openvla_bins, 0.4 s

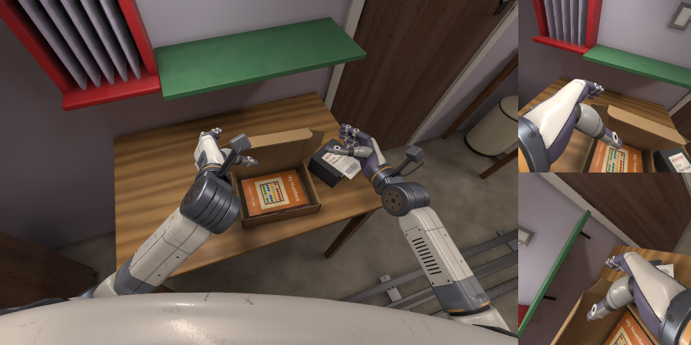R 208 -91 665, -84 -40 37, 54 -57 62, 96, tips 15 -12 123, 21 106 124, 4 106 125, -13 107 122, -28 104 102. L -56 -58 578, 46 -17 87, 74 61 -27, 96, tips 15 12 123, 21 -106 124, 4 -106 125, -13 -107 121, -28 -104 102. Base. Head 3 57. Camera 731, 0 -55 -84

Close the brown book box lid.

124 130 131 128 128 128 255 128 128 128 128 128 128 128 128 128 128 128 128 128 128 128 93 140 157 162 180 70 255 128 128 128 128 128 128 128 128 128 128 128 128 128 128 128 128 128 128 128 128
